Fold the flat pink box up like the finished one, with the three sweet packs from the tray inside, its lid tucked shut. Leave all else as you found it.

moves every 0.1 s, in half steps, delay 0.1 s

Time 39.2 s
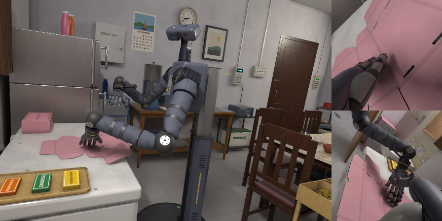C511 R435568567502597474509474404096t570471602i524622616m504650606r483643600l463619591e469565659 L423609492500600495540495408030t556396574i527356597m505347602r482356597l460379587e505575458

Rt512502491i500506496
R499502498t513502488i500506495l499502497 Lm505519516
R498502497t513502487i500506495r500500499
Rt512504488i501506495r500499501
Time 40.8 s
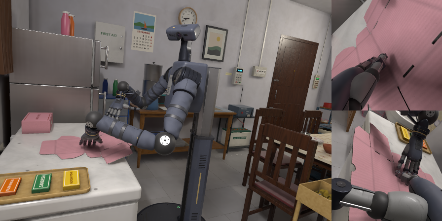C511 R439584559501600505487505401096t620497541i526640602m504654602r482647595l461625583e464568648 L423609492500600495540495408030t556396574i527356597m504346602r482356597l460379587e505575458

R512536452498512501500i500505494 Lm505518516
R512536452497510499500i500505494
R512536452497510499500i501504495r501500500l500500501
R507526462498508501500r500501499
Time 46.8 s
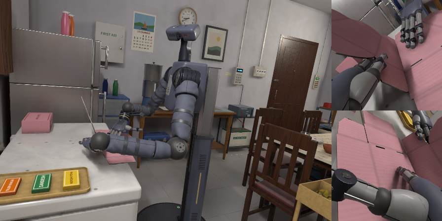C511 R445612547498600498474498403096t622501532i527645596m505657598r484646597l461625583e478579644 L428608481482593532546537419029t557397574i529358598m504347602r482356597l461379588e521580461

Ri499504494r495504494 L545506429485484491500i498499499
Ri500504494r499499501 L534504445489488493500
Ri501504494r502497504 L515502474
Ri502504495m501487514r503496505
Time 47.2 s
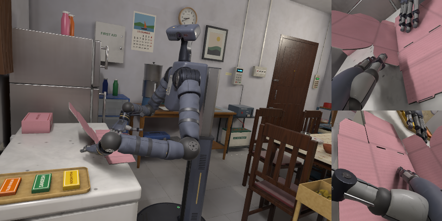C511 R445612547499600498475498403096t622501532i526646595m503657598r479649592l461625583e478579644 L438609466485597520558525423029t556396574i527357597m504347602r482356597l460379588e531577456

Ri501502498m502487514
Ri500499501m503487514r501499502
Ri500497504r502498503
Ri500499501r502497504
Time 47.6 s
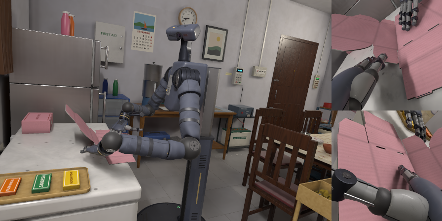C511 R445612547499600498475498403096t622501532i527647593m504657598r482646596l461625583e478579644 L438609465485597520558525423029t555396574i527357597m504347602r482356597l460379588e531576456

Ri500503497 L499502498
Ri500504494r501499501
Ri500504494r500501498
Ri500498502m500487514r499502496
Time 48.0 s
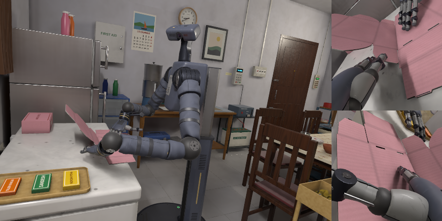C511 R445612547498600498474498403096t622501532i527647593m505657598r483645597l461625583e478579644 L438610465485597520558525423029t555396574i527357597m504347602r482356597l460379588e531576456

Ri500496506
Rm499487514r499499500 L501500502
Ri500498503r500498503 L519502507499504498500
Ri500500499 L537502514499506498500
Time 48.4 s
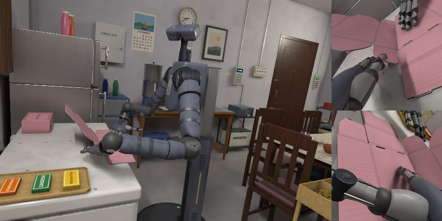C511 R445612547499600498475498403096t622501532i527645595m504657598r482647594l461625583e478579644 L438609465485597520558525423029t555396574i527357597m504347602r482356597l460379588e531576456

Ri500504495 L547504518499508498500
Ri500504494r500499502 L545502519497510499500
Ri501504494r501498503 L533488522497510499500i502500500
Ri501502497m501487514r501497504 L520474528498512497500
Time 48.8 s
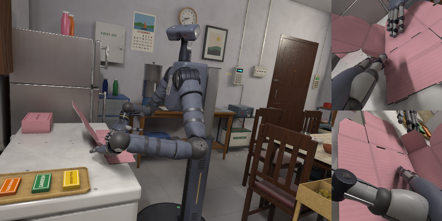C511 R445612547499600498475498403096t622501532i527646594m504657598r482646596l461625583e478579644 L448610469487597519554523419029t555396574i525357597m504347602r482356597l460379588e539576456

Ri500501499m502487514r501497504 L509472537498512497500e497498499
Ri500500501r501496504 L501476542496508498500i502499499e493504504
Rr501497503 L495482545496498498500
Ri500498503r500501499 L498488549495488496500
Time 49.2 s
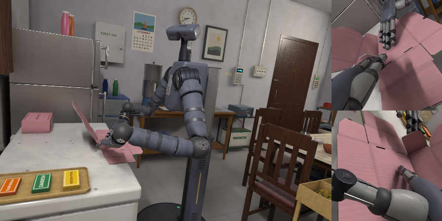C511 R445612547498600498475498403096t622501532i527647593m505656598r483645598l461625583e478579644 L451604476490598517548520415029t555396574i527357597m504347603r482356597l460379588e540575456

Ri500497503r500500499 L499492548491478494500i499500500
Rr499501498 L500492545487470491500m501498498
Rr499502496 L499494540489468490500
Ri500498502r499500499 L498500539492468491500
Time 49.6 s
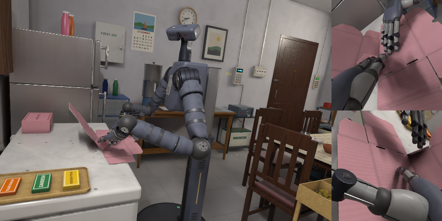C511 R445612547498600498474498403096t622501532i527644596m504657598r482646596l461625583e478579644 L451602486493599509562512423029t555396574i527356597m504347602r482356597l460379588e542577459

Ri499498503r500499502 L497502537492466491500m501499498
Ri499497504m501487514 L496502535492466491500m501498498
Ri499497504 L494504535494466490500m501499499e488526545
L496504528495470492500m500501500
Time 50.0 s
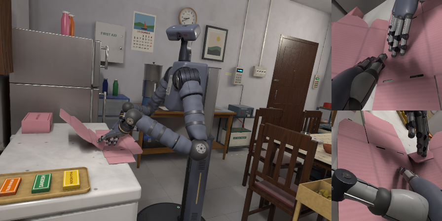C511 R445612547499600498474498403096t622501532i527644597m504657598r482646596l461625583e478579644 L451602494498600501581502441030t555396574i527356597m505345600r482356597l460379588e542581466

Rr501499501 L511492498499494498500m500500499
Ri500497504r501498502 L526484467502518503500m500501500
Rm500487514r501497503 L528488447504528507500m500501501
Ri500499500r501497503 L520496438505530508500
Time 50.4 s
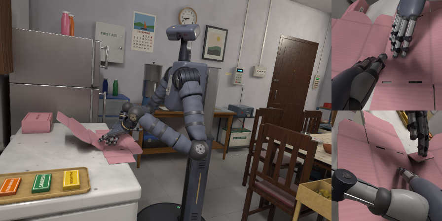C511 R445612547499600498475498403096t622501532i527644597m504656598r482645597l461625583e478579644 L453600495500600500584500446030t555396574i527356597m505345599r482356597l460379588e544581467

Ri501504494r501497503 L514500437507528507500m499501502e526470462
Rr501498502 L517498440505522504500e521476473
Rm501488513r500499502 L534484448500516500500
Ri501504494r500500501 L545464460495512496500
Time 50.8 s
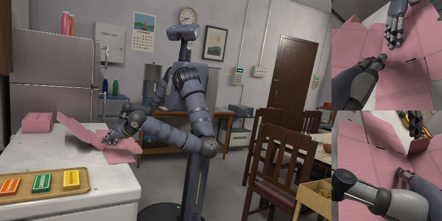C511 R445612547499600498475498403096t622501532i527644596m504656599r483644598l461625583e478579644 L458599481495600505571507430029t555396574i527356597m504346602r482356597l460379587e551574458

Rm501488513r499500501 L533444484489514490500
Ri500502497r499499501 L510432508484518486500
Ri500501498r499500500 L490428525480520484500
Rr499503496 L481434533482518483500
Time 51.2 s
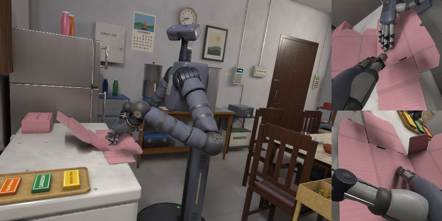C511 R445612547498600498474498403096t622501532i527646595m504657598r482645597l461625583e478579644 L465588477500600498562498422029t555396574i527356597m504347602r482356597l460379587e550567449

Rm502488513r499504494 L487460520489510490500
Ri500504494r500504494
Ri499504494r501499501 L500500500
Ri499504494m501487514r501496505
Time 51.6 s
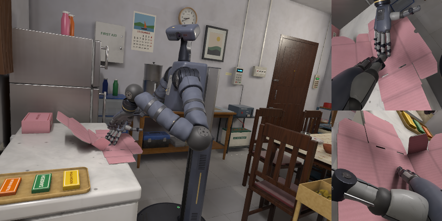C511 R445612547499600498475498403096t622501532i527645595m505657598r481649592l461625583e478579644 L463578481507599488555486418029t555396574i527356597m504347602r482356597l460379587e536560439

Ri500503496m501487514 Lt521510498l500501500
Ri501501499 Lt529516496
Ri501499501r500498502 Lt531520495
Ri500498503m500487514r500497504 Lt529524492
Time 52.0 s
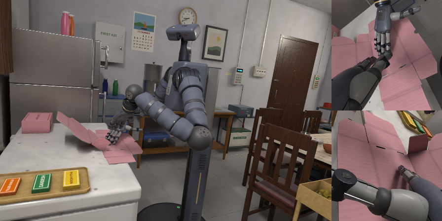C511 R445612547499600498474498403096t622501532i527648592m505657598r482646596l461625583e478579644 L463578481507599489555487418037t572403572i527356597m504347602r482356597l461381590e536560440

Ri500497504r500496505 Lt526527491
Rr501496505 Lt523529489
Rr501496505 Lt519532487
Ri500500499r501496505 Lt514531486
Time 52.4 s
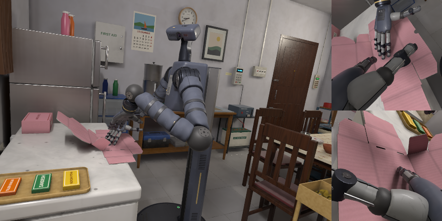C511 R445612547498600498475498403096t622501532i527645596m504656598r482645597l461625583e478579644 L463578481507599489555487418068t606434562i527356597m504347602r482356597l461382591e536560440

Ri500502497r501496504 Lt510531486
Ri500502496r501501499 Lt506531485
Ri500499501r501504494 Lt503531485
Rr501504494 Lt500526486
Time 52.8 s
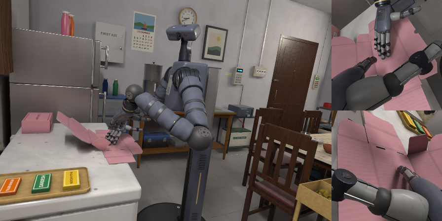C511 R445612547498600498475498403096t622501532i527646593m504656598r482645598l461625583e478579644 L463578481507599489555487418096t622473545i527356597m504347602r482356597l461382591e536560440

Ri500498504m501487514r499504494
R502514503m501487514r499503496 Lt499508496
R500506496i499498502r499502498
R497496488i500500499m502487514r500499501
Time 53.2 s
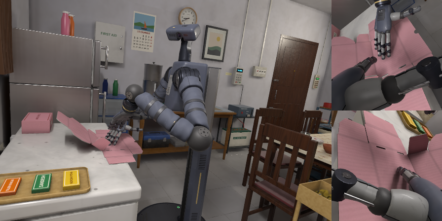C511 R445612547499600498475498403096t622501532i527645596m504657598r483648593l461625583e478579644 L463578481507599489555487418096t622498532i527356597m504347602r482356597l461382591e536560440

R497488483i500502497m502487513r500497503
R500484486510500496500i500500499r500497504
R522484512502506499500i500499501m501495505
R547482541492514503500m500502498 L498500504497500499500
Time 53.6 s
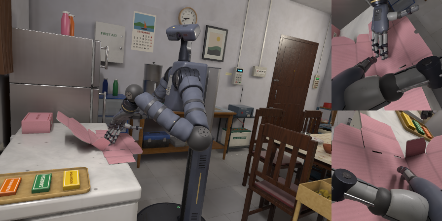C511 R444608544499600501474501403096t622501532i527645595m505647609r482646596l461625583e475579641 L463578481507599489555487418096t622499532i527356597m504347602r482356597l461382591e536560440

R561480559487516506500m499510490r500499501 L486504530493506500500e461504498
R564482561485516507500m499508492 L470508554488512500500e429510504
R567492555485516507500 L461512562486516500500e411514513
R570504548487514506500 L460514561486516500500e412520525
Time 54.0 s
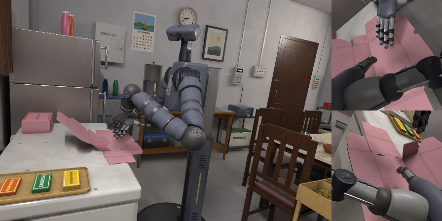C511 R456604555495600492463490407096t622501532i527643596m505653603r483645598l461625583e489578655 L459579487507598483551482416096t622499532i527356597m504347602r482356597l461381590e528561440

R575514545489512505500 L463516558488514500500
R578520545489512505500 L467520556488514500500
R578526545489512505500 L475534546491510501500
R573530541490512504500 L482546532496506500500
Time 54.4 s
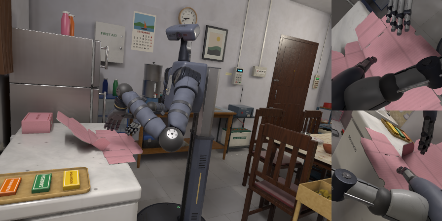C511 R472606565490598482455480413096t622501532i527643596m505653602r483645598l461625583e512571671 L451583499505596472541473413096t622499532i527356597m504347602r482356597l461381590e509566446

R562534532493510504500 L490552518498504501500
R549542521495506503500 L495556508
R529552508 L499556503
R511552498 L499552503
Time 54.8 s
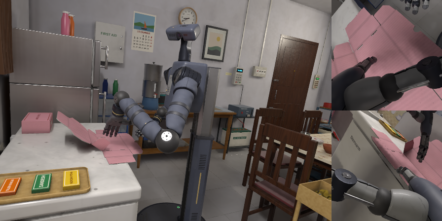C511 R486614573485596477449473418096t622501532i527643596m505654602r483645598l461625583e532561678 L448594504504595469538470413096t622499532i527356597m504347602r482356597l461381590e509570450

R502532496 L499542498500500500500
L505530492
R500502500 L506524487
L509526487
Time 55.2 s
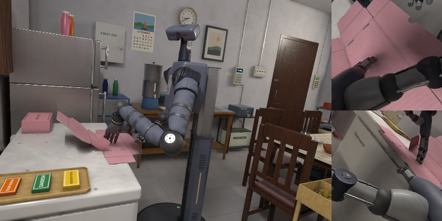C511 R487621572485596477449473418096t622501532i527643596m505653602r483645598l461625583e534563676 L448603504504595470538471412096t622499532i527356597m504345599r482356597l461381590e513571450

L506522491m501504505
Lm502506508
Li501502503m502507509
hold
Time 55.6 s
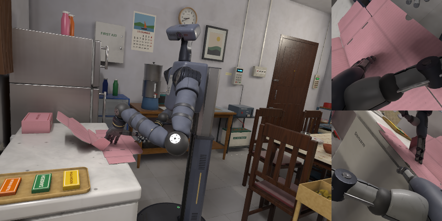C511 R488621572485596477449473418096t622501532i527643596m505653602r483645598l461625583e534563676 L449605503502596473539475412096t622499532i526355595m503341594r482356597l461381590e517570449

L502512496
hold
R498500501 Li500502502
R497498502
hold
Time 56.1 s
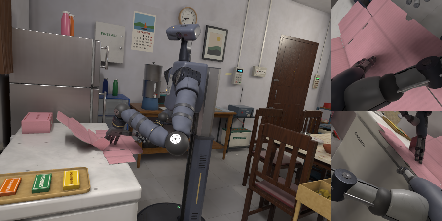C511 R488621572485596477449473418096t622501532i527643596m505653602r483645598l461625583e534563676 L449605503501596474539475411096t622499532i527355595m503341595r482356597l461381590e517570449

hold
hold
R483502485
R467504471
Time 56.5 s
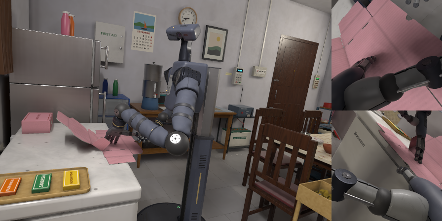C511 R487621572485596477449473418096t622501532i527643596m505653602r483645598l461625583e534562676 L449605503501596474539475411096t622499532i526355595m503341595r482356597l461380589e517570449

R461504468
R465500470
R479484478l499501499
R492466484r500501498l497503495 Li502502502m506506508
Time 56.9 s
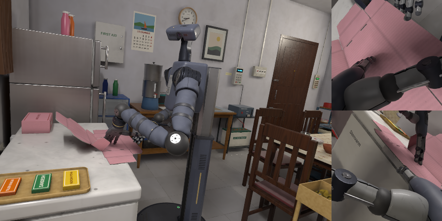C511 R480621566485596477449473419096t622501532i527643596m505653602r483644599l462623585e528570671 L448605502501596473540475412096t622499532i525355595m499342595r482356597l461380589e517570449

R493458485501496497500r500502497l495503495 Lm508506507
R489458483503494493500r499504494l494502496
R482454476505490490500r499509489l497503495
R476450470509484487500r499511486l499503495 Li501501502m508505508
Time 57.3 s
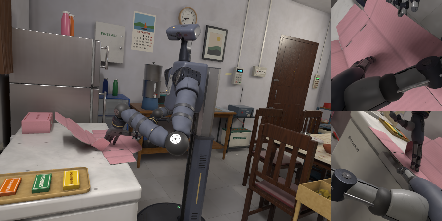C511 R479613563489597478450475417096t622501532i527643596m505653602r482641601l457625583e524572670 L448605502501596473541475412096t622499532i525355595m499342595r482356597l461380589e517570449

R465454467509480485500r500509489l502504495 Lm509504506
R455464467510480482500r501507491l503504494 Lm510505507
R449476471513480480500r501504496l503503496 Li501502502
R444484479513480480500r500499503l503500500 Lm510504505
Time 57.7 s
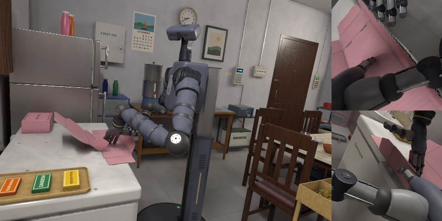C511 R472604557501599484459485410096t622501532i527643596m505654602r483649592l460630575e505577663 L448605502501596474541475412096t622499532i525356596m499343597r482356597l461380589e518570449

R444492486512482481500r499495507l502496507 Li500501501m510503504
R454502494509482485500r496491510l501492512 Lm511503503
R490508511501482497500r492492509l499492512
R531514530493484511500r489494505l498491512 Li499501501
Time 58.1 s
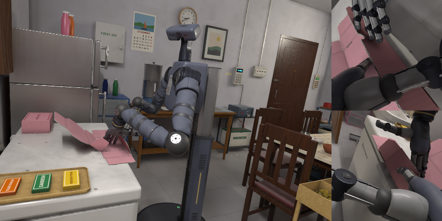C511 R463602554511599490471493404096t622501532i527643596m505654602r485643600l460629576e486576656 L448605502501597474541476412096t622499532i525356596m500343597r482356597l461380589e518570449

R552532541489484516500r491500498l499491512
R548548546491484515500r501505494l499491512
R528550556495488510500r506506494l500491512
R507542567498492504500r506506494l499491512 Lm512503503
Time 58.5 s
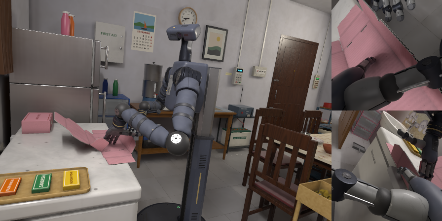C511 R472607562498598480485479403096t622501532i527643596m505654602r477640603l461627580e496570670 L448605502501596474541476412096t622499532i524356596m500343597r482356597l461380589e518570449

R485524573r503505494l495493508 L504514500
R472504576502500496500r501505494l498500500 Li499502502
R470494576l502503496
R471494575r500503496l503504495
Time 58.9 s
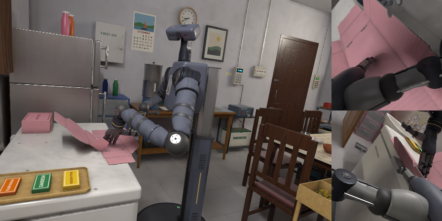C511 R468610578497598479488479403096t622501532i527643596m505654602r482645597l458620588e497554684 L448605502501597474541476412096t622499532i524356597m501343597r482356597l461380589e518570449

R471496575r500501499l502504495
R473496569 Li500501501
R482496542r500501499l500504495
hold
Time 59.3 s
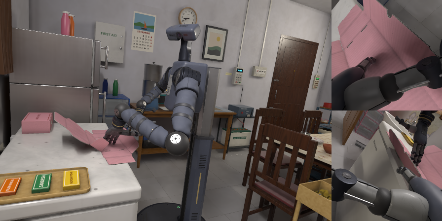C511 R462609594497598479488479403096t622501532i527643596m505654602r482647596l461623586e496537692 L448605502501597474541476412096t622499532i524357597m501343597r482356597l461380589e518570449

Lm510503503
Rl500501499
Lm509503504
Lm508503504
hold
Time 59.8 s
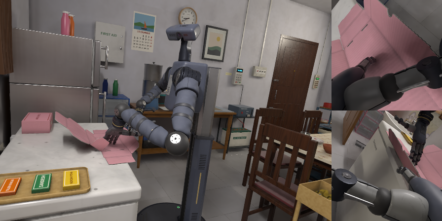C511 R462609594497598480488479403096t622501532i527643596m505654602r482647595l461625583e496535693 L448605502501597474541476412096t622499532i524356596m502342596r482356597l461380589e517570449

R500502500 Lm508504505
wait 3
R481512500
R463522502
R454526503497500499500
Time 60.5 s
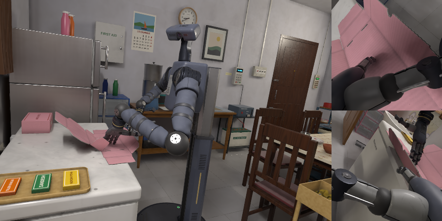C511 R461610594497598480488479403096t622501532i527643596m505654602r482647595l461625583e496537692 L448605502501597474541476412096t622499532i524356596m502342596r482356597l461380589e517570449

R457528503 Lm507504505
R457526503498498501500 Li500501501
R455520504
R457504506500498500500
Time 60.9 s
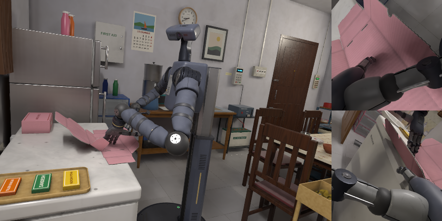C511 R452616595498598478489478403096t622501532i527643596m505654602r482647595l461625583e493543689 L448605502501597474541476412096t622499532i524356596m502342597r482356597l461380589e517570449

R458486508500496500500
R458476505500494500500r499501498
R457472499500494500500r498504494
R460472490500496500500r497504494
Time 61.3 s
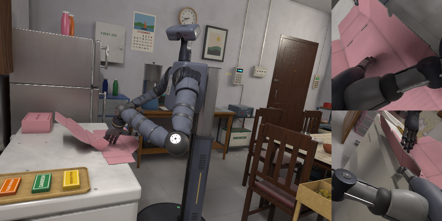C511 R442614596498597478492478403096t622501532i527643596m505654602r483646596l461625583e490545687 L448605502501597474541476412096t622499532i524356596m502342597r482356597l461380589e517570449

R465472482500496500500r497504494 Li501501501
R467474474500494500500r499504494 Lm507504505
R471476466500490500500m498503495r501501499
R474480459500484500500m497505493r502499501
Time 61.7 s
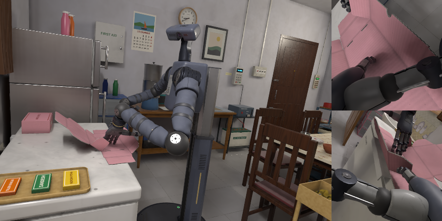C511 R435608592499598478496478403096t622501532i527643596m505652604r480649593l461625583e484548683 L448605502501597474541476412096t622499532i525356596m502342597r482356597l461380589e517570449

R478484457500476500500m496504493r501498503
R487488454503470501500m497504494r501497504
R495494451503470501500m500501498r500497504
R504504450503468501500m503498504r500498502 Li500500501
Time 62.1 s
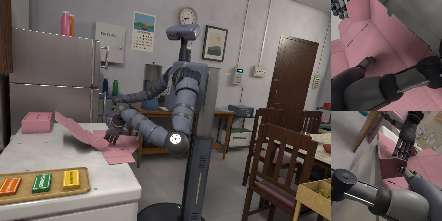C511 R430604583503598479514479403096t622501532i527643596m501656598r482648595l461625583e474553674 L448605503501597474541476412096t622499532i525357596m502343597r482356597l461380589e517570449

R512512455503468501500i500501500r500499501
R515520464503470501500i501500501
R514522477503476501500 Li500501501
R493502504500496500500
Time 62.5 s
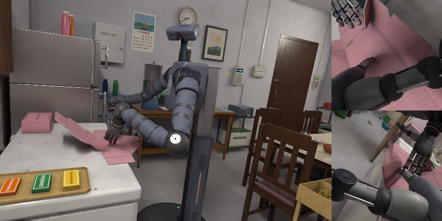C511 R433606573507598482536481409096t622501532i526644597m504654601r482645597l461625583e466558664 L448605502501597474541476412096t622499532i525356596m502342597r482356597l461380589e517570449

R471480530497516499500i501501498
R467480549497522499500i501504494
R469490560500520500500i501503495e521476541
R458498562500516500500i500499500e512478530 Li501501501
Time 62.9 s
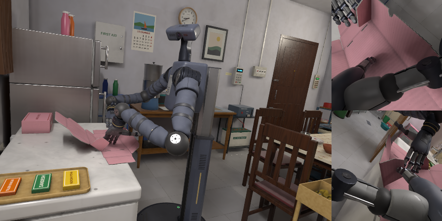C511 R429605578506598481531480407096t622501532i527645595m504654602r482645597l461625583e467556667 L448605503501597474540476412096t622499532i525356596m502343597r482356597l461380589e517570449

R441504561500510500500i499498504
R424506552
R413508538499504498500
R407512514497504499500i500499501
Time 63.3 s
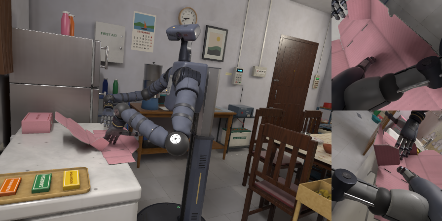C511 R416605591505598480524480405096t622501532i527645596m504654602r482645597l461625583e467553669 L448605503501597474541476412096t622499532i525356596m502343597r482356597l461380589e517570449

R402514491498504501500
R399516478498504501500
R402516472
R421518457500500500500
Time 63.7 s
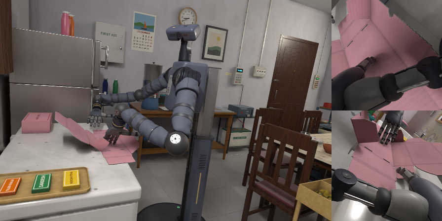C511 R395607591505597477521477405096t622501532i527643597m504654602r482645597l461625583e455554654 L448605503501597474541476412096t622499532i525356596m502343597r482356597l461380589e517570449

R446520440500500500500
R476520425500498500500 Lm506504505
R500518425501496502500
R506512454
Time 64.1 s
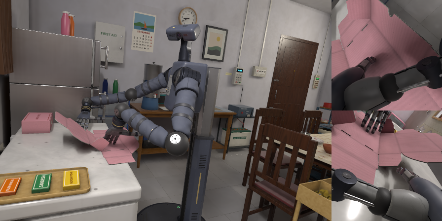C511 R383611578506597476521475405096t622501532i527644597m504654602r482645597l461625583e444551632 L448605502501597474540476412096t622499532i525356596m502343597r482356597l461380589e517570449

hold
Li500501501
R498500501 Lm507504505
R501500502e497494507
